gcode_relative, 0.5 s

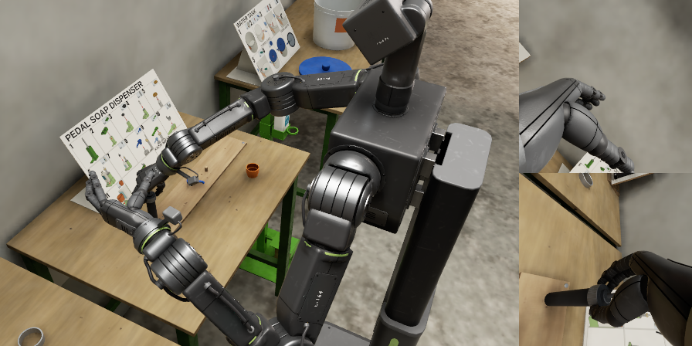R 615 101 985, 28 -19 -94, 54 84 0, 26, tips 13 20 104, 20 59 105, 5 59 105, -9 34 53, -18 33 48. L 429 368 1350, 55 -82 16, -83 -56 -6, 81, tips 13 10 103, 18 -89 104, 3 -89 105, -11 -90 102, -24 -88 86. Base. Camera -56 835 1934, 31 -68 -67, -90 -44 3

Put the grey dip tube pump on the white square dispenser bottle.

T1 G91 G1 X0.5 Y-0.7 Z49.3 A0.0 B0.0 C0.0 S10.7
T1 M100 (ring) 0.1 0.0 -2.7
T1 M100 (little) 0.4 0.5 -2.7
